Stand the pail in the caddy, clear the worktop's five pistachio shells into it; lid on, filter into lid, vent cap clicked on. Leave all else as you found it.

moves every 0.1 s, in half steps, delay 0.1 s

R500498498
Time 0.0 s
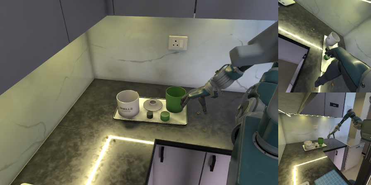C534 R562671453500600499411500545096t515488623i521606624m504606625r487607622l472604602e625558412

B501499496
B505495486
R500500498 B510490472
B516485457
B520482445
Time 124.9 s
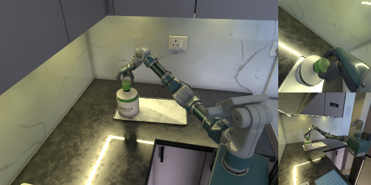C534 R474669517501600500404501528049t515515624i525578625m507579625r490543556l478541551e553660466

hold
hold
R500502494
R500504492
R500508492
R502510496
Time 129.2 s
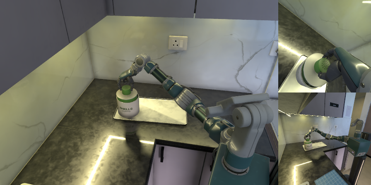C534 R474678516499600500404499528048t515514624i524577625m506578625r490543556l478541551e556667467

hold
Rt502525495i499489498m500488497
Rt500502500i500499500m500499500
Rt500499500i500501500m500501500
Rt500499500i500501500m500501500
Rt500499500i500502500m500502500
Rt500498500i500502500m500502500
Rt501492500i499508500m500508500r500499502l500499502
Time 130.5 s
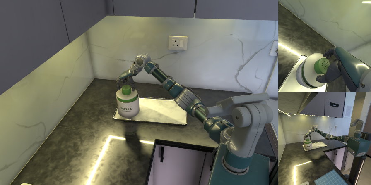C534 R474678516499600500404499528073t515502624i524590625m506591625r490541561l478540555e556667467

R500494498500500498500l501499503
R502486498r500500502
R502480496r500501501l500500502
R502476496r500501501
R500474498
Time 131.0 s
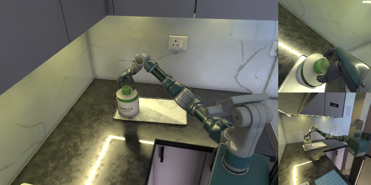C534 R474676516500600500404500528071t515503624i524590625m506590625r490539565l479539558e555665467

R500472498r500500501
R500478496
R502486496
hold
hold
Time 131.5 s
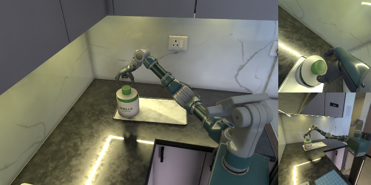C534 R474670516500600500404500528071t515503624i524590625m506590625r490540566l479539560e553661466

Rt500506500i500495500m500495500
Rt500511500i500489500m500489500
Rt500513500i500488500m500488500
Rt500512500i500488500m500488500
Rt500510500i500488500m500488500
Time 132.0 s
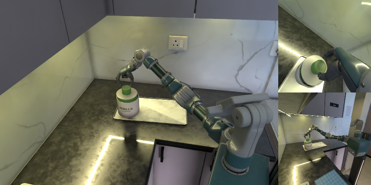C534 R474670516500600500404500528049t515515624i524579625m506579625r490540566l479539560e553661466

Rt500509500i500495500m500495500
Rt500502500i500495500m500495500
Rt500503500
hold
Rt501511498i499495499m500494498r500500498l500501498
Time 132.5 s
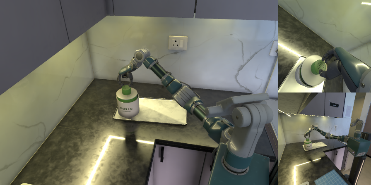C534 R474670517500600500404500528032t515523624i524569625m506569625r490540566l479539560e553661466

Rt500501500i500499500m500499500r500501500l500501500
Rt500499500i500501500m500501500r500501500
Rr500500501
Rl501499500
hold
R502500496
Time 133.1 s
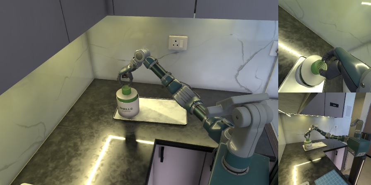C534 R474670517500600500404500528028t515525624i523568625m506568625r490540566l479539559e553661466

R502504494
R504508494
R504510494
R502510496498500500500
R500510496
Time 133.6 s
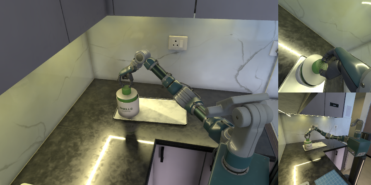C534 R474672516500600500404500528028t515525624i523569625m506568625r490540566l479539559e554663467

R500510496500500500500
R500514496
R500518496m501500501
R500522496
R500526498t500503500
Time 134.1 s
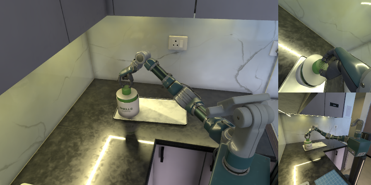C534 R474673516499600500404499529028t515525624i523568625m506568625r490540566l479539559e555663467

R500530498t501507499i500498500m500498500r500500498l500501499
R500536498t501511498i500496499m500496499r500500497l500500497
R500538498
R498542498r500500497l501500497
R498546500t501508499r500500497
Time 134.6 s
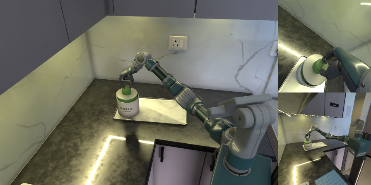C534 R475673516498600500404498529025t514527624i523569625m506564624r490540563l479539557e555664467

R496550500t502507499m500501500l501501498
R496556502t502506499r500500497l500500498
R496558502i500495500l500500498
R494504502500500498500t502507499r500500497l500500498
R494504502498500496500m500499500r500501498l500501498
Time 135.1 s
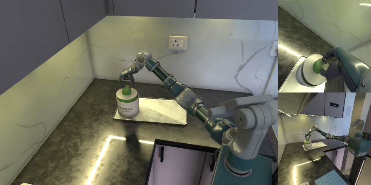C534 R475673515498600501404498529025t514528623i523570625m506565624r491540559l479539553e555665467

Ri500495499
Rt501503500r499501499l500501499
Rr499501499l500501499
hold
R502502494500500498500t500498500i500500501m500501500r500502499
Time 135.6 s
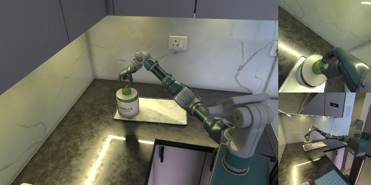C534 R474673516499600500404499529016t515534623i524565624m506564624r490541557l478541551e554664467

R502496496t500497501m500502501r500501500l500500501
R502492496t500495501i500502500m500503501r500500501
Rt500488502i500509501m500510502l501499503
Rt500478502i500519501m500519501r500498506l500499503
Rt500476500i500522500m500522500r500499505l501498506
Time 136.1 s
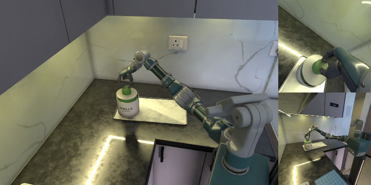C534 R474672516500600499404500529030t515525624i524571626m506571626r490542558l479541553e554663467

Rl500499505
R502498496t500491499r500500502
Rr500500502l500500502
Rr500500502
Rr500500502
hold
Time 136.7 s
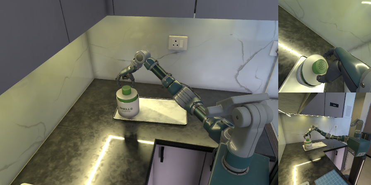C534 R474672516500600500404500529071t515504624i524590625m507590625r490541565l478539559e554663467

R502504496
R502516496
R502528496
R502532496
R500526496
hold
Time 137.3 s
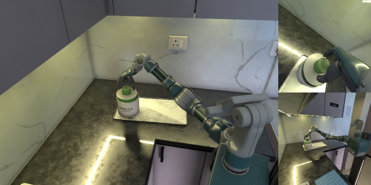C534 R474677516500600500404500529071t515504624i524590625m507590625r490541565l478539559e556667467

R502502496
Rt500503500i500497500m500498500
Rt500509500i500492500m500493500
Rt500513500i500487500m500488500
Rt500513500i500487500m500488500
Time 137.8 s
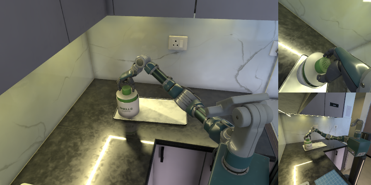C534 R474679516500600499404500529066t515507624i524587625m506588625r490541565l478539559e556668467

Rt500511500i500490500m500488500
Rt501512499i499496500m500496499l501500499
Rt502530494i498489498m499489497r500500497l501500497
Rt504545485i498481495m499482493
Ri498479496m499480494r500500497
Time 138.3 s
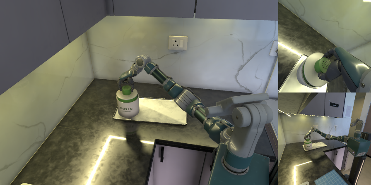C534 R474679516500600499404500529050t515514624i524579626m506580626r490540565l479539558e556668467

Rt504545484i498475494m500476492r500500497l501500498
Rl501501498
Rr500500497l501501498
Rt504543485m500477493r500500497l500500498
Rt503541486i497477495m500478493l500500498
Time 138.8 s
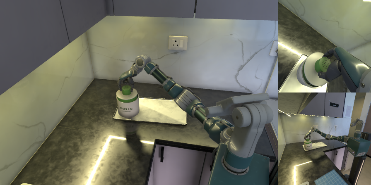C534 R474679516500600499404500529048t515516624i524579625m506580625r490540560l479540554e556668467

Rt503540487m500479494r500501497l500500498
Rt503539488i497478496l500501498
Rt503538488m500480494
Ri498479496r499501499l500501499
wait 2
R502494496t502537489r500502499l500501500
R502490496
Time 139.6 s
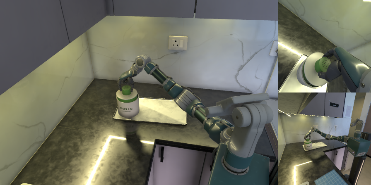C534 R474679516500600499404500529048t515516624i524579626m506580625r490542556l478541551e556668467

R502488496
R502488496m500481495
R502490496t503536489i497480496
hold
hold
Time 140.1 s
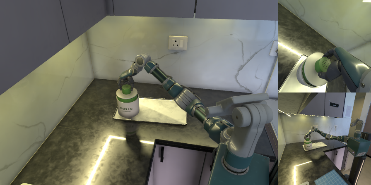C534 R475677516500600499404500529049t515516624i524579626m506580625r490543556l478542551e556667467

hold
Rt503537489i498479496
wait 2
R502502496
R502508496
R502514498
R502512496
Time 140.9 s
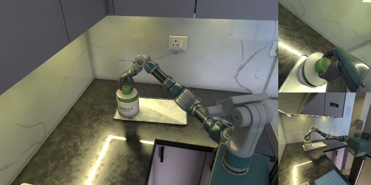C534 R475678516500600499404500529049t515516624i524579626m506580625r490543556l478542551e556667467

R502506496
R502506496500500498500
hold
hold
R502498498500500500500
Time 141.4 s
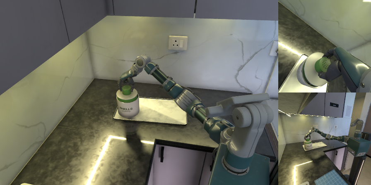C534 R475679516500600500404500529049t515516624i524579626m506580625r490543556l478542551e556668467

hold
hold
hold
R502496496
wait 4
R502502496t502520497i498489499m500490498
R502506496t501500500i500499500m500499500
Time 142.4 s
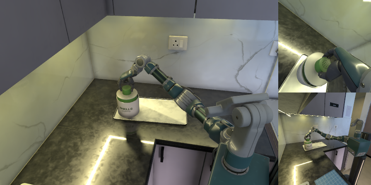C534 R475679516500600500404500529049t515516624i524579626m506580625r490543556l478542551e556668467

R502508496t500499500i500501500m500501500
R502508496500500498500t500499500i500502500m500502500
Rt500499500i500502500m500502500
Rt500498500i500502500m500502500
Rt500490500i500507500m500508500r500498504l501498502
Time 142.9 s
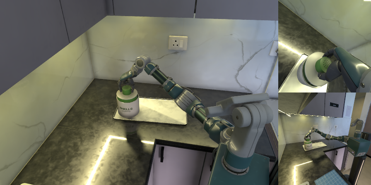C534 R475680516500600500404501529054t515513625i524582626m506583626r490543556l478542551e557669467

Rt500489500i500510500m500510500r500499503l500499502
Rt500492500i499507500m500507500r500498507l501498506
Rt500498500i499502500m500501500r500500504l500500504
R500482496t501495500i500505500m500504500r500500504l500499502
R500456496t501494500i500506500m500505500r500500502l500500502
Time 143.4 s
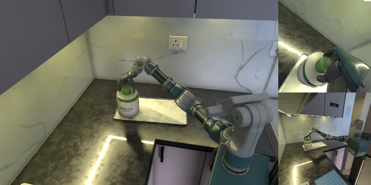C534 R475680516501600500404501529073t514503625i524590626m506592626r490541562l478540556e557669467

R510434486r500500502
R526424466
R546430446r500499501l500500501
R562450430r500499501
R570468420l501500501
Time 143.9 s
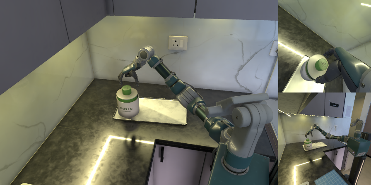C534 R481664508500600500404500529085t515497625i524596626m506597626r490541565l478540558e558664468

R572474418r500499501
R564476424
R550482438r500500501l500499501e542506508
R532488460
R514496480
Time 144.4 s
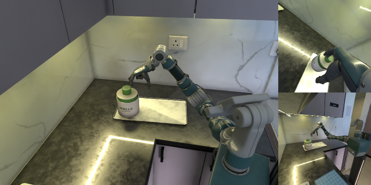C534 R497658491500600500404500529085t515497625i524596626m506597626r490540566l479539560e573669472

hold
hold
hold
hold
hold
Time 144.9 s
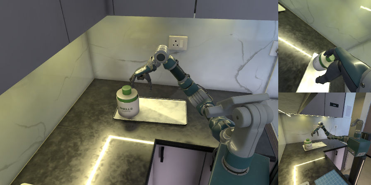C534 R498658489500600500404500529085t515497625i524596626m506597626r490540566l479539560e574669472

hold
hold
hold
hold
hold
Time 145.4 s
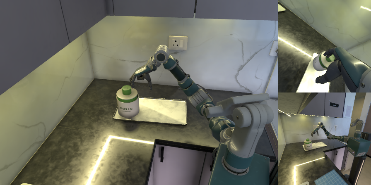C534 R498658489500600500404500529085t515497625i524596626m506597626r490540566l479539560e574669472

hold
R502498498
done
